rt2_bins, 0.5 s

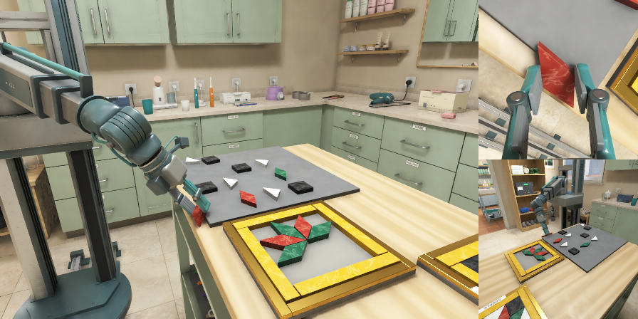R 515 432 30, 0 54 -84, 70 61 39, 33. Base. Camera 1094 316 346, -88 34 -33, 37 93 -3

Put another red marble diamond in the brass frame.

0 147 145 160 118 127 103 191 128 128 128
